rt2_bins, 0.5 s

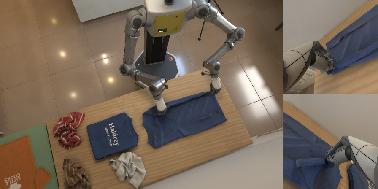R 684 -153 939, 13 2 -99, 98 15 14, 0, tips 18 48 134, 29 55 136, 7 51 135, -11 51 132. L 587 297 860, 14 2 -99, -98 -14 -14, 0, tips 17 -41 135, 25 -56 136, 6 -55 137, -11 -51 131. Base. Camera 1046 -386 2459, -32 7 -94, 20 98 0

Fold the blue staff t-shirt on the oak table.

0 167 133 111 130 116 127 255 128 128 128 128 128 128 128 128 128 128 128 128 137 129 125 130 117 128 255 128 128 128 128 128 128 128 128 128 128 128 128 128 128 128
